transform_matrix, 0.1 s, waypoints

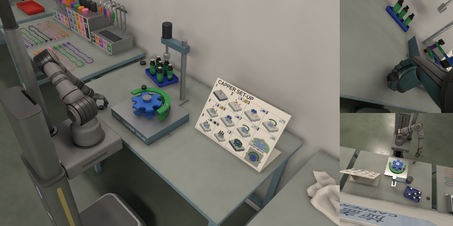R 303 308 18, 0 0 -100, 93 -35 0, 23, tips 13 23 104, 20 58 105, 5 58 105. Base. Camera -339 -947 1082, 54 56 -63, 73 -69 1
matrix: 0.355 0.935 -0.003 0.303 0.935 -0.355 -0.002 0.308 -0.003 -0.002 -1.000 0.018; gripper: 0.023; thumb: 0.013 0.023 0.104; index: 0.020 0.058 0.105; middle: 0.005 0.058 0.105
base: 0.000 0.000 0.000

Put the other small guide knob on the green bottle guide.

matrix: 0.359 0.933 -0.001 0.304 0.933 -0.359 -0.002 0.307 -0.002 0.000 -1.000 0.036; gripper: 0.008; thumb: 0.014 0.039 0.099; index: 0.019 0.049 0.103; middle: 0.005 0.049 0.102
